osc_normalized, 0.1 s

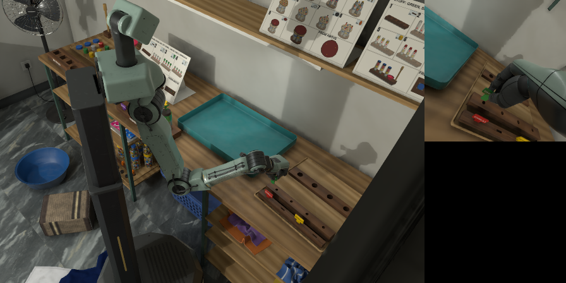R 598 -120 135, 16 4 -99, 94 29 16, 0, tips 20 46 149, 31 64 151, 9 65 150, -13 51 67. Base. Camera -116 -1086 1400, 28 68 -68, 93 -36 3

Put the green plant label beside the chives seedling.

[-0.022, 0.062, 0.003, 0.004, -0.001, -0.008, 1.00, 0.000, 0.000, 0.000, 0.000, 0.000, 0.000, 0.000, 0.000, 0.000, 0.000, 0.000, 0.000, 0.000, 0.000, 0.000]
